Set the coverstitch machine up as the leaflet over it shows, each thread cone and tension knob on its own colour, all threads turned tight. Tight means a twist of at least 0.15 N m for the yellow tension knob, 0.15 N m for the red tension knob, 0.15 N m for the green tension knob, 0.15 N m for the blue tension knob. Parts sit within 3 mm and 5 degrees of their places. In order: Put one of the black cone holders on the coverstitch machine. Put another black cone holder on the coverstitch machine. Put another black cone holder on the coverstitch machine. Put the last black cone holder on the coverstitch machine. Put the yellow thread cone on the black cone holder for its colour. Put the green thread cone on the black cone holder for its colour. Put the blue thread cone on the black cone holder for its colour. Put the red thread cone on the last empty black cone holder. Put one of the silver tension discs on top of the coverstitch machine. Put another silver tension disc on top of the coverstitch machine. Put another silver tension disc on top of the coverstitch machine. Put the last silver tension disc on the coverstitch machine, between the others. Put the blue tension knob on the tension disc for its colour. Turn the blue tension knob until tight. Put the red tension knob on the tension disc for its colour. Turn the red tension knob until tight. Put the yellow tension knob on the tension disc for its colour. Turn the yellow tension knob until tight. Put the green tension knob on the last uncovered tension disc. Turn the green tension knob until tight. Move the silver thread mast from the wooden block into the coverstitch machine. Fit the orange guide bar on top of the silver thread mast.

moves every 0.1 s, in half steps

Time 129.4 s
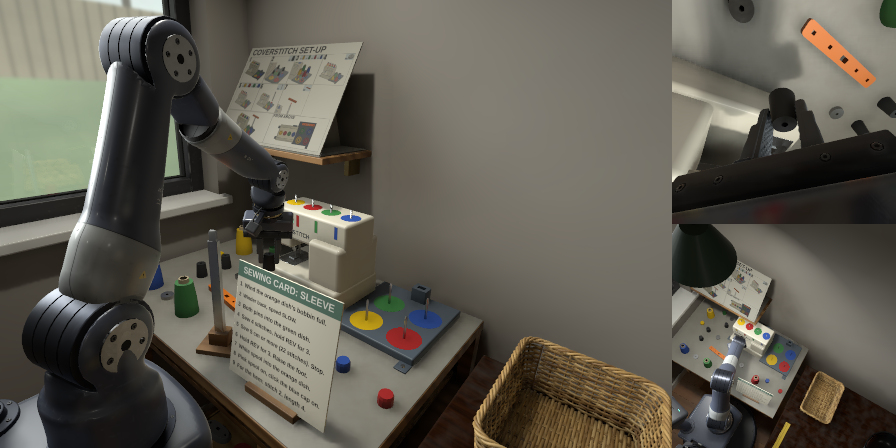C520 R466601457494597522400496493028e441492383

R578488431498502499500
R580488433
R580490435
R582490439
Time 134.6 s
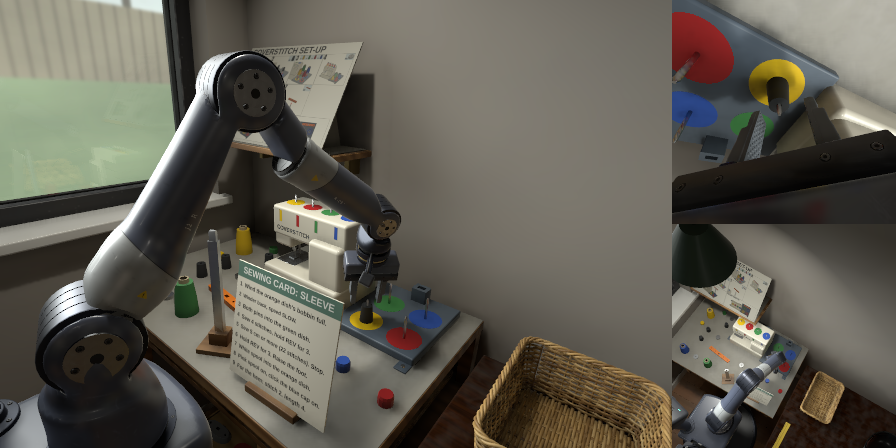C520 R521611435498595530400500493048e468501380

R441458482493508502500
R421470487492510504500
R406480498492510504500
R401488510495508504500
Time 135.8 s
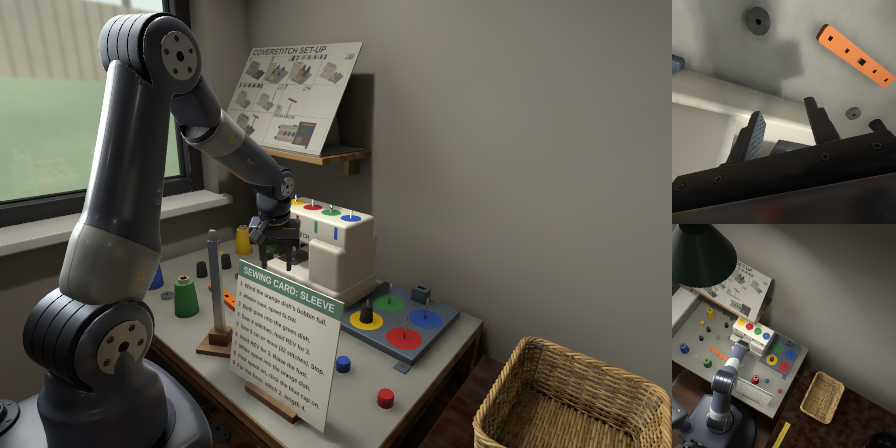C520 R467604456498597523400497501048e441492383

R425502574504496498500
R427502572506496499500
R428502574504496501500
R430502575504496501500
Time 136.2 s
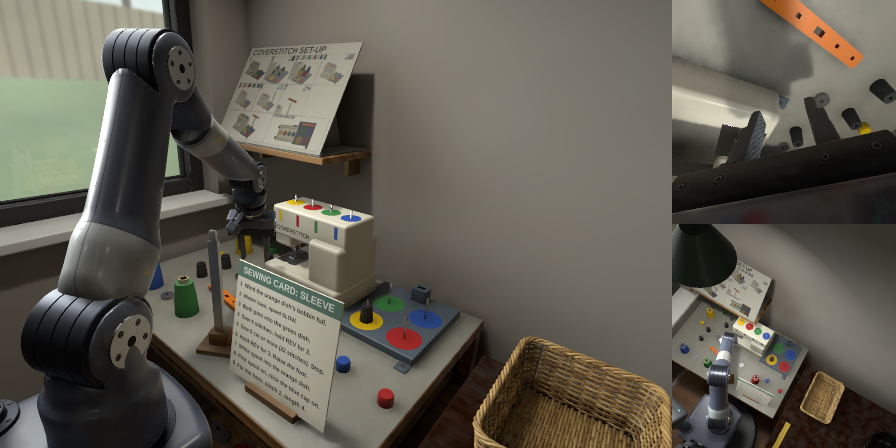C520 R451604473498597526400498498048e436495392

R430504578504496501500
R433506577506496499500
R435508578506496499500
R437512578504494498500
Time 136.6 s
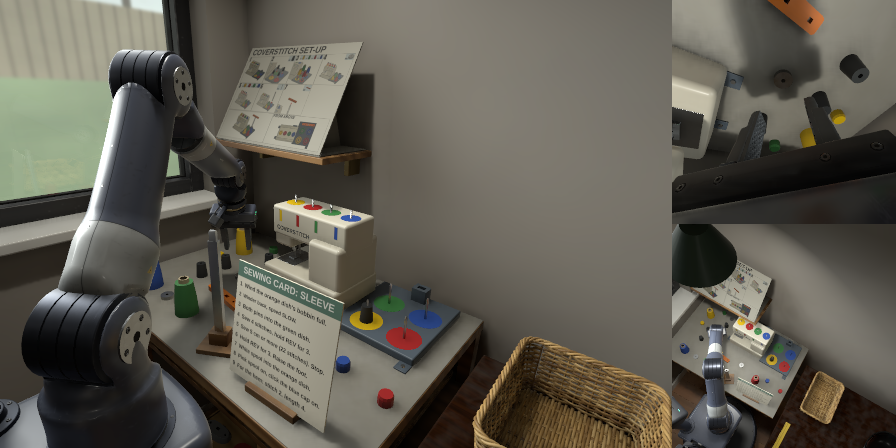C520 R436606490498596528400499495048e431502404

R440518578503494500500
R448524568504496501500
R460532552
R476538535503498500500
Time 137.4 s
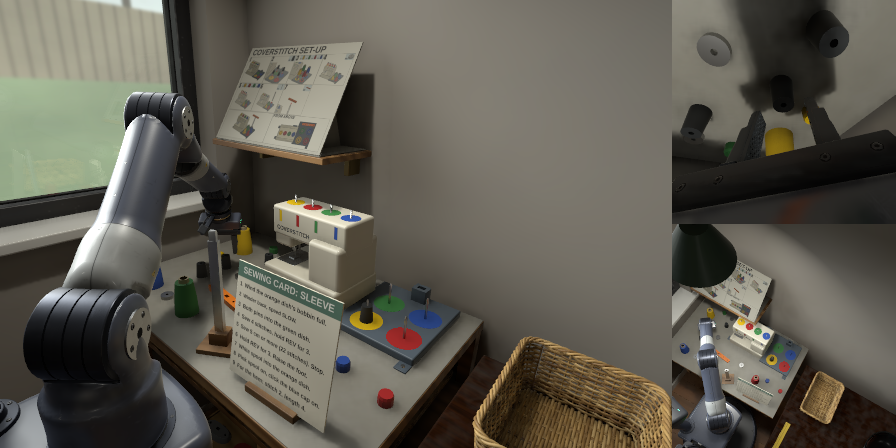C520 R422619508498595530400500492048e425516419

hold
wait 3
R502498497
hold
hold
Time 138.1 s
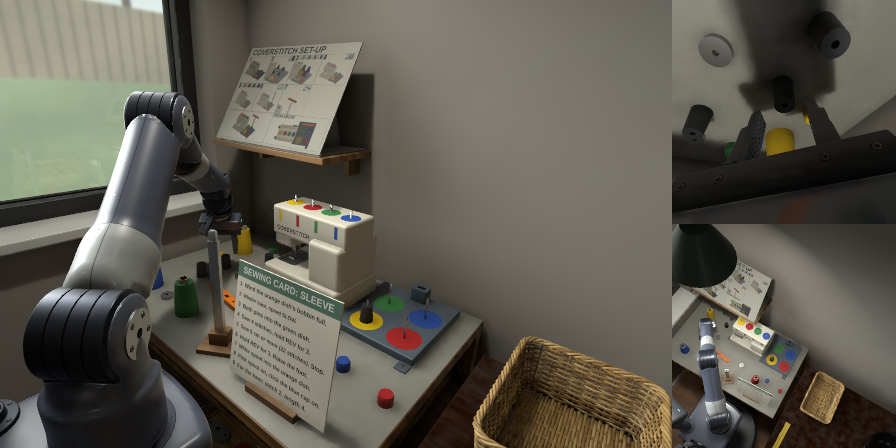C520 R423619508497595530400500492048e425515419

hold
R499524502
R498546503
R497538500
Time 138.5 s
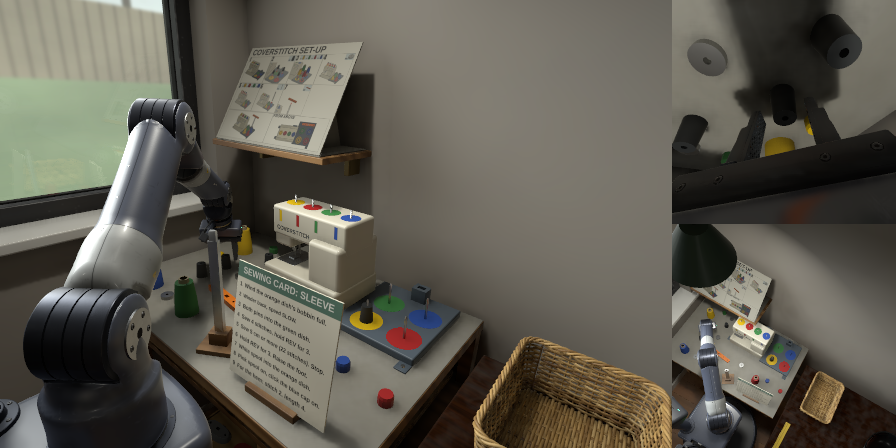C520 R422624509497595530400500492048e425518422

R498516499
R500504497
hold
hold
R501498498500500500474
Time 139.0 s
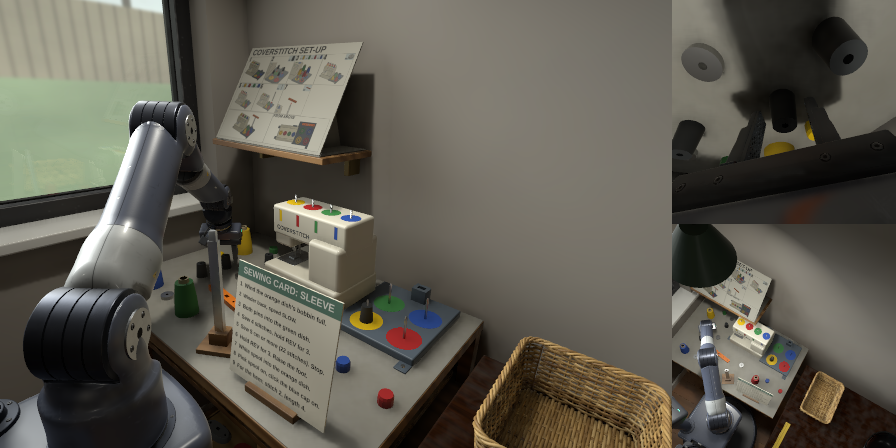C520 R422627509497595530400500492048e425519423

hold
hold
hold
hold
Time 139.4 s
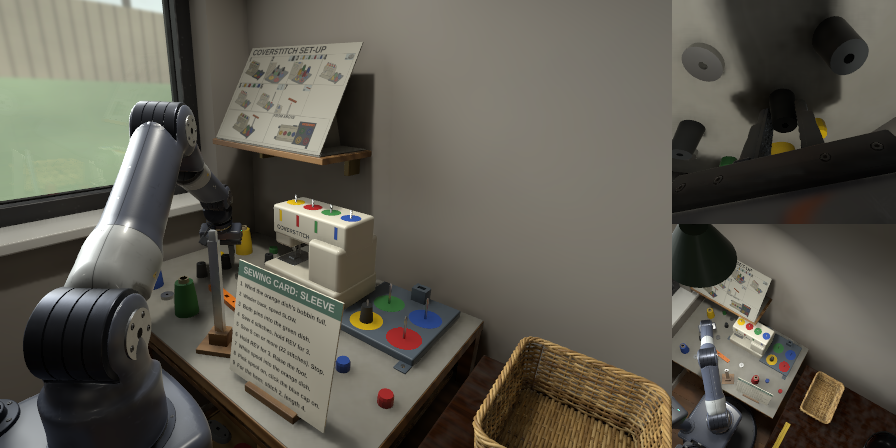C520 R422627509497595530400500492028e425519423

hold
R500494497
R503472492
R508448486
R520430470498500499500
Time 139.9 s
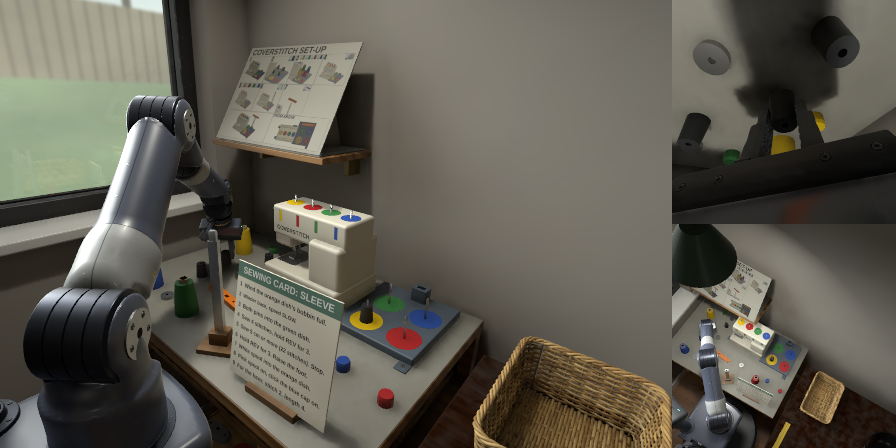C520 R423623508497595530400500492027e425516420

R533422457
R545422449496500499500
R551428443494500498500
R555432439494500498500
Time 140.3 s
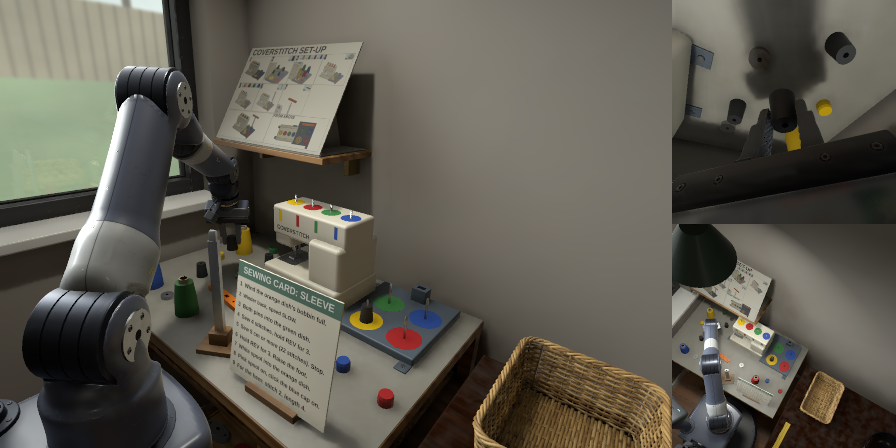C520 R432605497498596528400501492027e429505408

R556434437494500498500
R559436440496500499500
R562438439496500499500
R562442439496500499500
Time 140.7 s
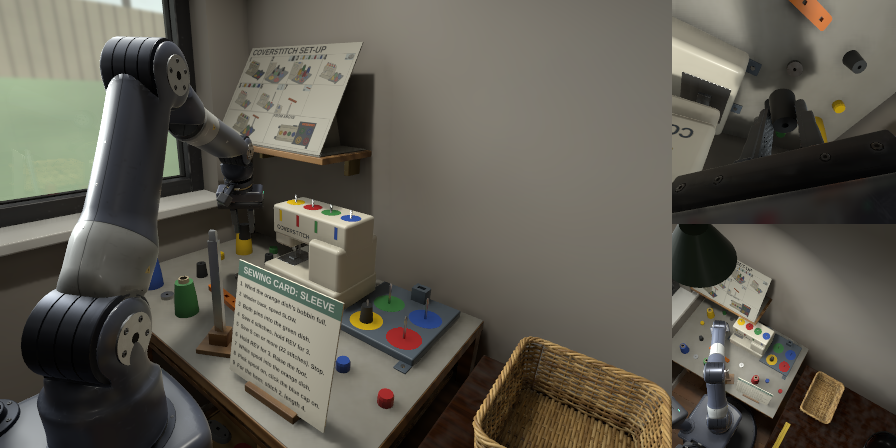C520 R445591484499597525400501491027e433496394

R565442439496500499500
R566444440496502499500
R570444442496502499500
R571448444
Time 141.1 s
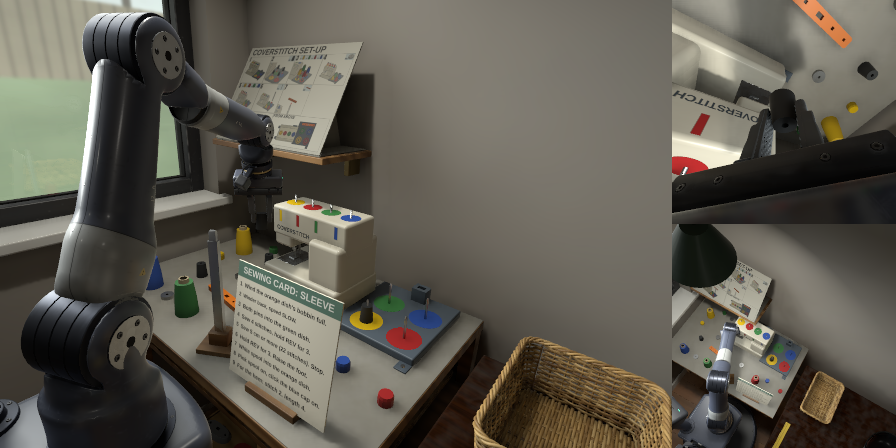C520 R459579472499598522400501492027e436491383

R573450445498502499500
R574452446498502499500
R579454450
R584458453498500499500
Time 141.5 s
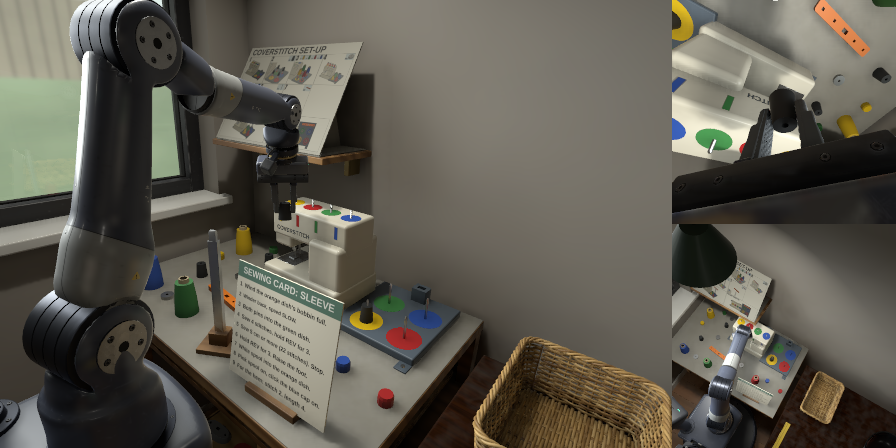C520 R476568460500598521400501493027e438489375

R589462457
R589470463500502497500
R594476466
R598484472502500497500
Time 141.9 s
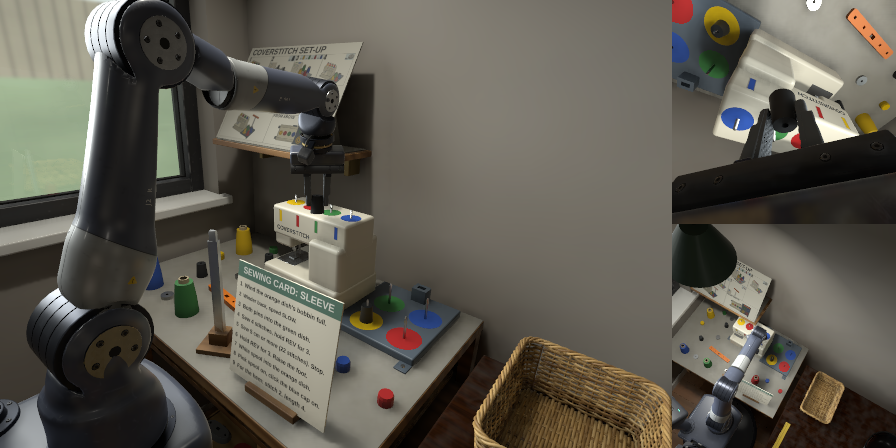C520 R493562453501598521400502493027e443489374

R601492474
R599504480504500498500
R594518486504500498500
R583536493504500498500
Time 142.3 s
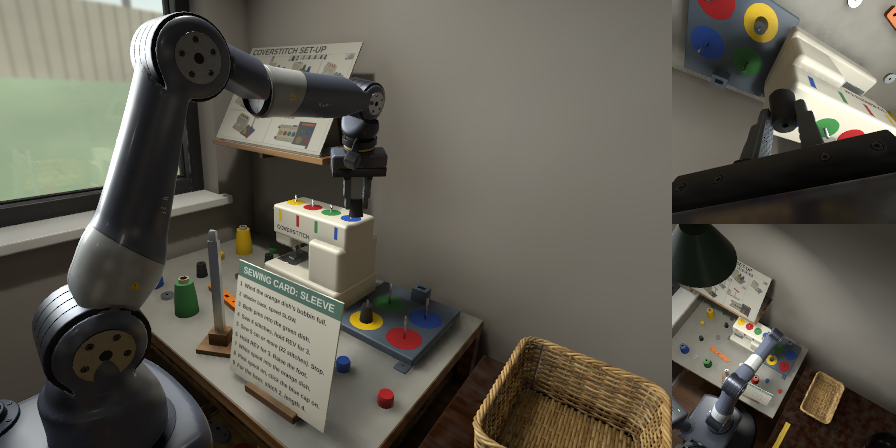C520 R517562448501597524400503493027e454493377

R573554503504500501500
R561570512504500501500
R555580517506498502500
R545586520506498502500
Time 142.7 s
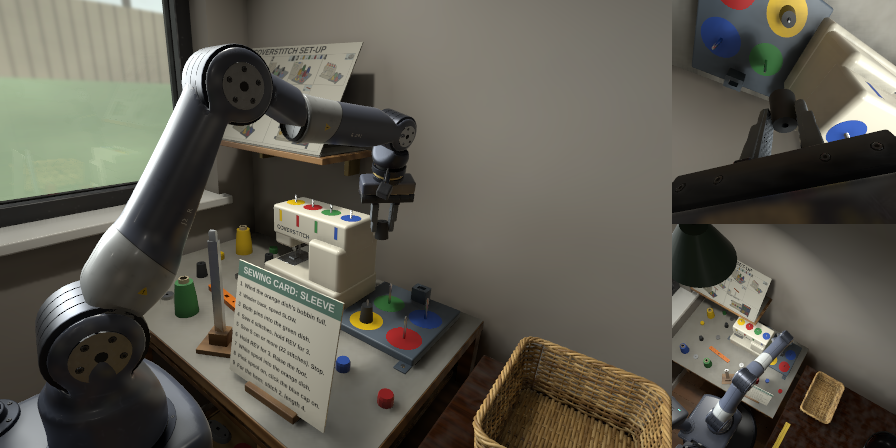C520 R531577450500596527400502492027e466501383

R539590522506500502500
R529592522503500502500
R524592518503498502500
R514576511
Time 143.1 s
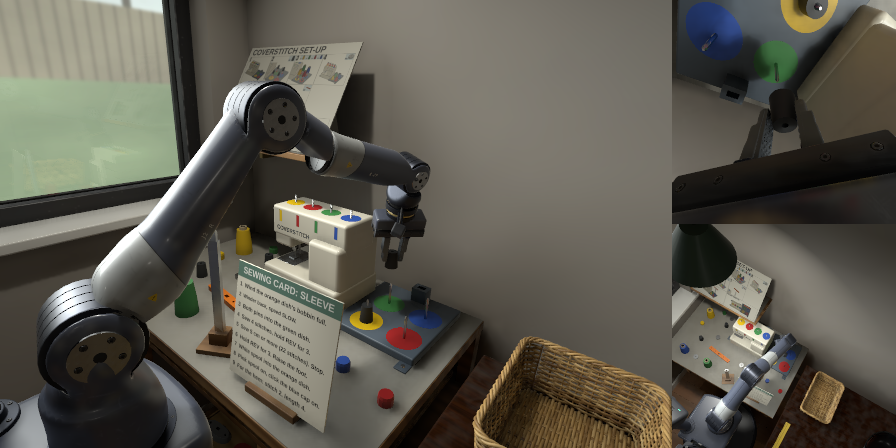C520 R539598455497595530400500491027e477511389

R505554504503500500500
R500526500
hold
hold
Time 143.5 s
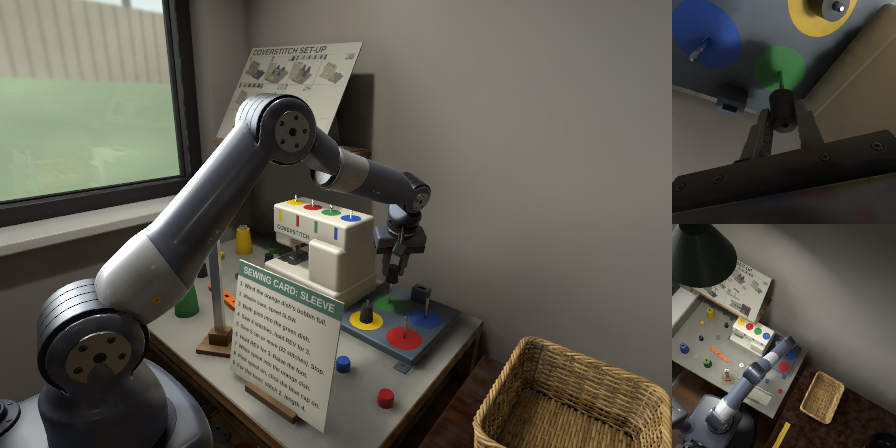C520 R540605456497595531400500491027e479514391

R498498499
hold
R498504499
R498508499
R498512499
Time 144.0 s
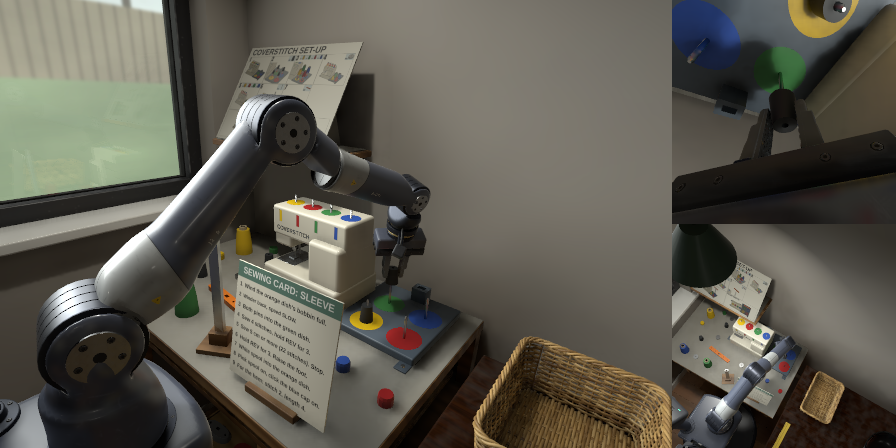C520 R539607456497595531400500491027e479514391

R498516499
R498524499
R498532499
R498538499
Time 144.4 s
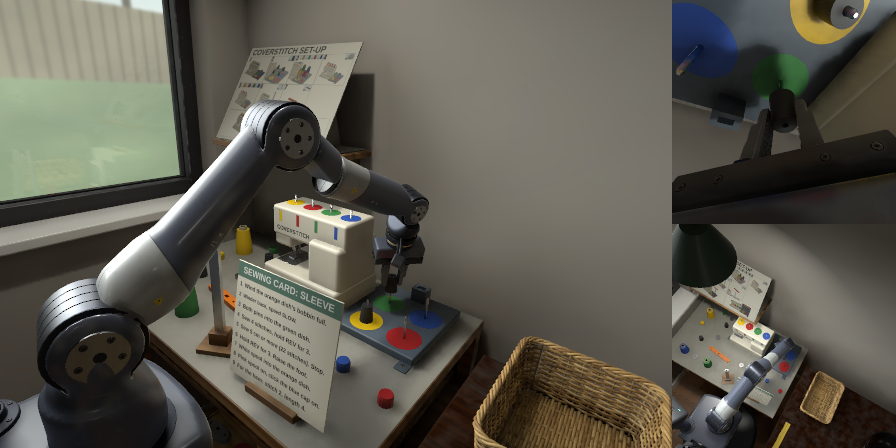C520 R539613456497595531400500491027e481516392

R498540499
R498534499
R498528499
R498516499
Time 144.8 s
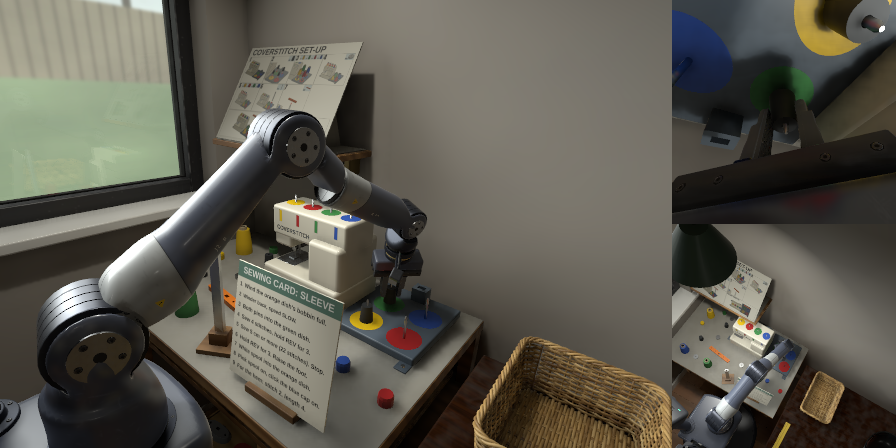C520 R539621456497595531400500491027e483519394

R498510499
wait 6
R498498499
hold
hold
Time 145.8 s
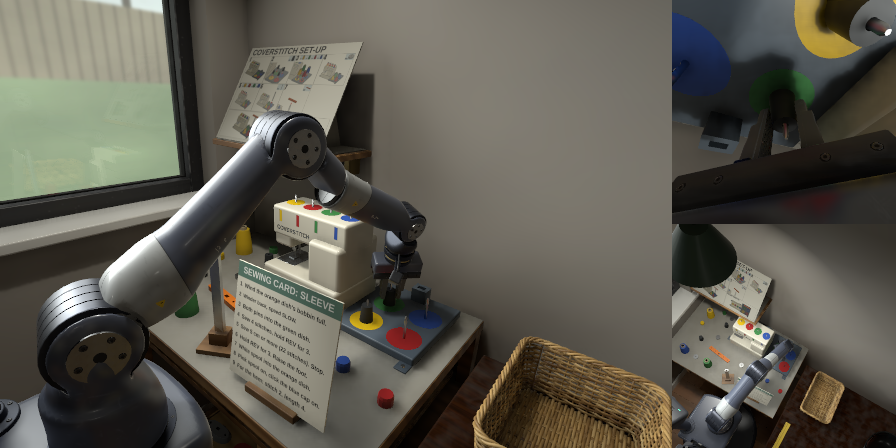C520 R539622456497595531400500491027e483520394

R498498499500500500521
hold
hold
hold
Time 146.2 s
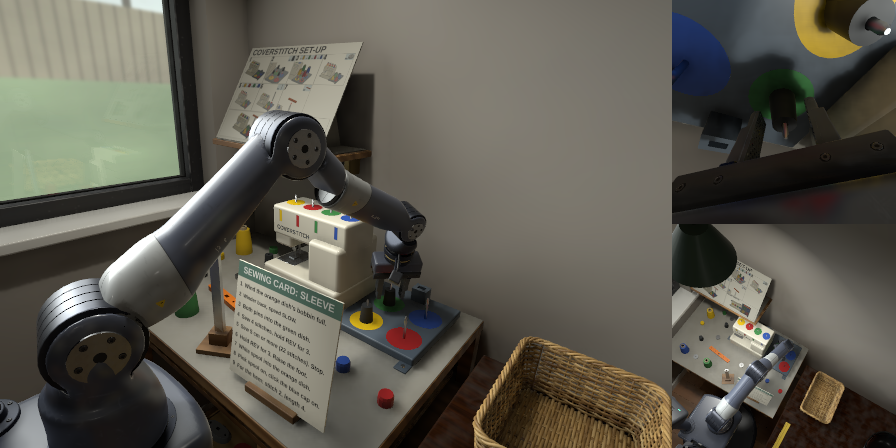C520 R539622456497595531400500491048e483520394

hold
hold
R498486496
R498462493
R495446484
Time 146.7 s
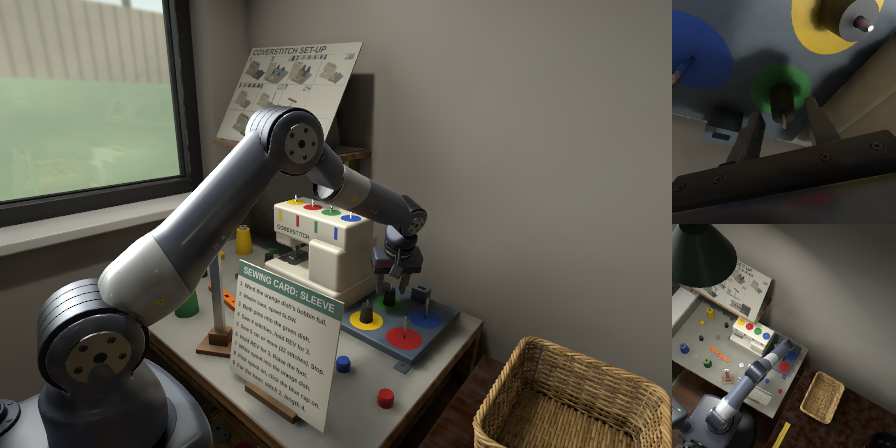C520 R539616455497595531400500491048e482518393

R488444473498502499500
R475450458
R455458443496502499500
R440470436493504500500
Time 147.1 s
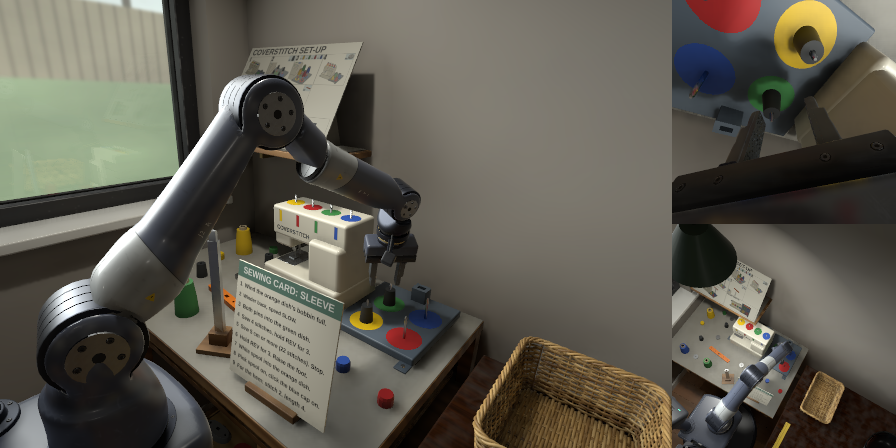C520 R532607445499596528400501493048e475508387

R426478435493504500500
R417486441494504501500
R408492449494504501500
R403496466493504502500
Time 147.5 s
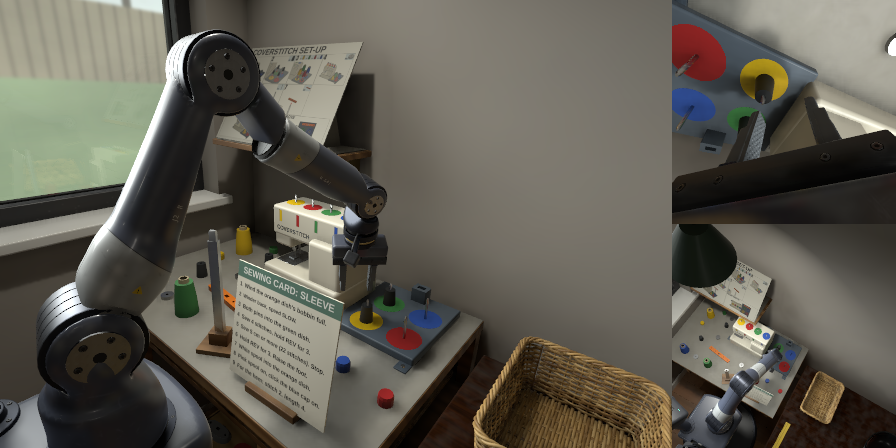C520 R516604434500597525400501496048e461497378

R397498486493504502500
R398498505496504502500
R400498522498502503500
R404500537
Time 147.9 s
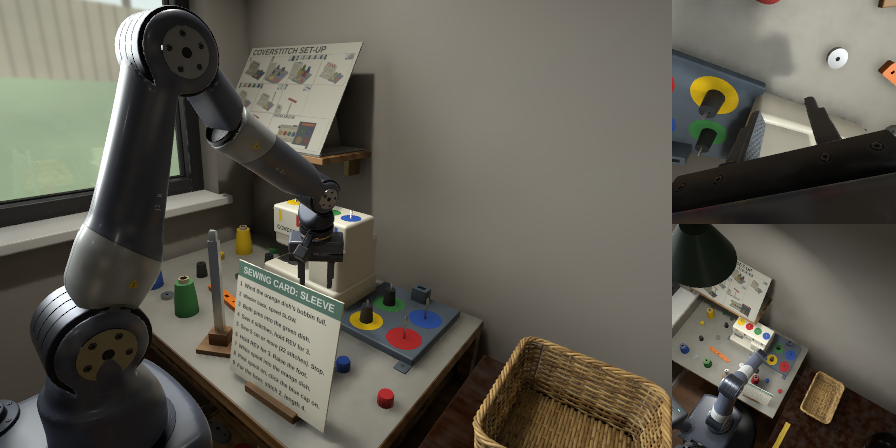C520 R491604436499598521400499499048e449491375

R409500546
R410500552
R412500556502498501500
R413500557
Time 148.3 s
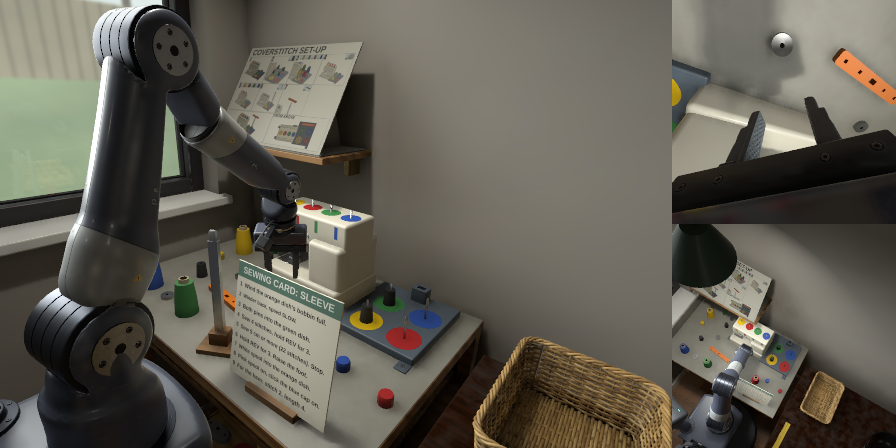C520 R471604447499598521400499498048e442491378

R415500558502496501500
R414500560504496501500
R416502559
R416502559504498501500
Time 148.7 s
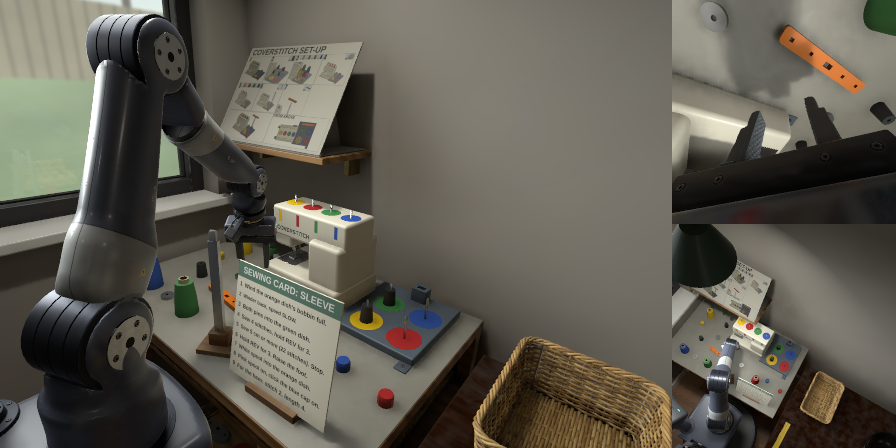C520 R455605459499597522400499496048e436492384

R416500559504496501500
R415502561504496501500
R415504561506498502500
R415504561506498502500
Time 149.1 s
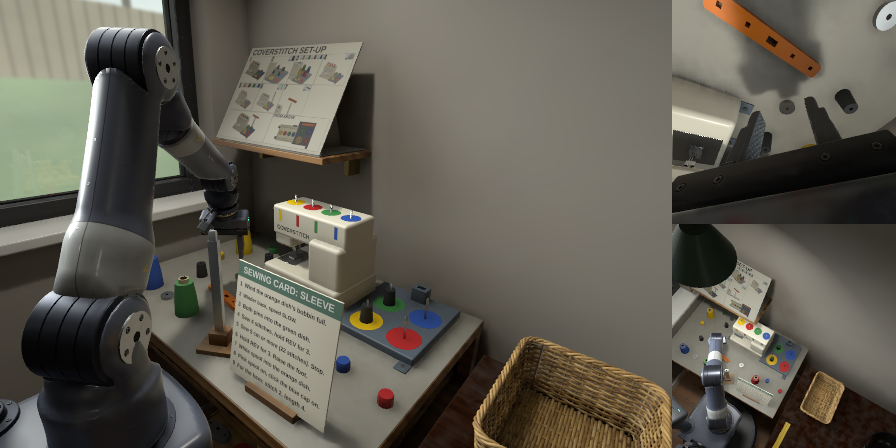C520 R434606474498597526400499494048e430495392

R419504559506496499500
R418510561506496499500
R419516559506498502500
R430524552506498502500
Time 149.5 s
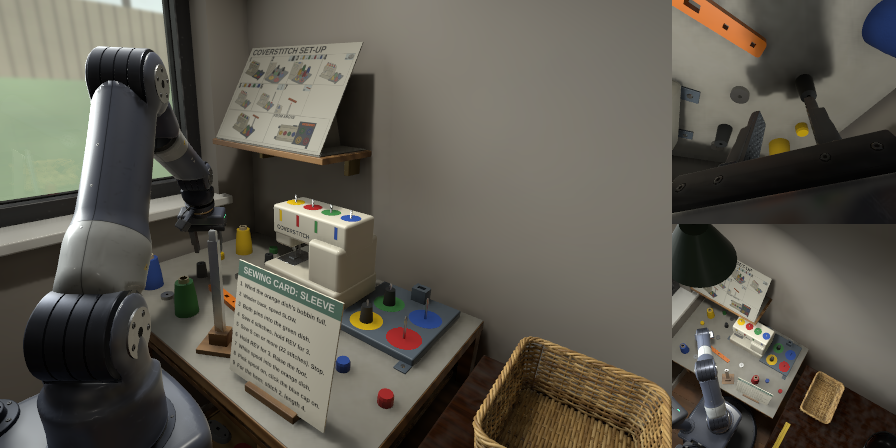C520 R416609488497596529400500492048e423500401

R443530542
R464536528503500500500
R482542517
R494534508
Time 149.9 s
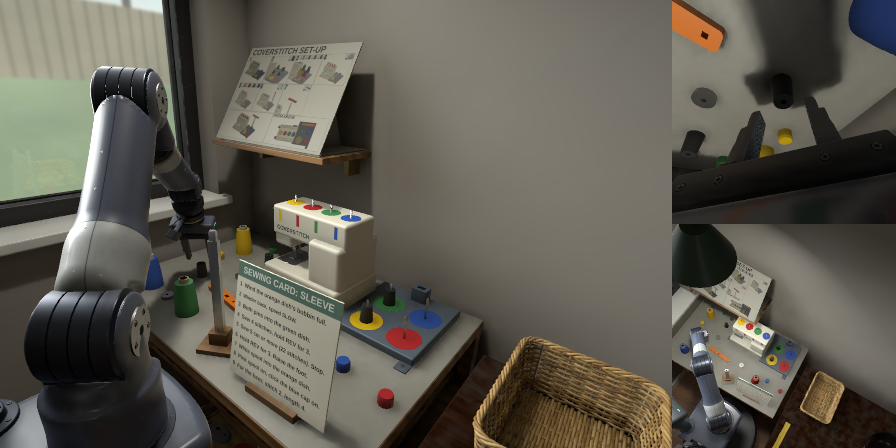C520 R409618493498595530400500492048e418506410

R499516502
hold
hold
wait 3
R504498498
